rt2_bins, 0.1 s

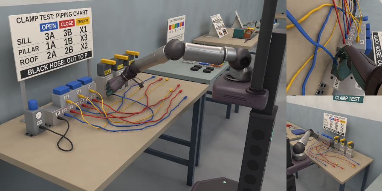R 753 182 29, 67 -13 -73, 9 99 -10, 3, tips 14 34 106, 18 58 108, 6 45 62, -10 43 55, -22 42 51. Base. Camera -214 1517 671, 45 -82 -37, -87 -49 2

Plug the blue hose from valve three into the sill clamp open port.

0 129 127 128 130 127 128 255 129 132 125 129 125 125 128 128 128 128 128 128 128 128 128 128 128 128
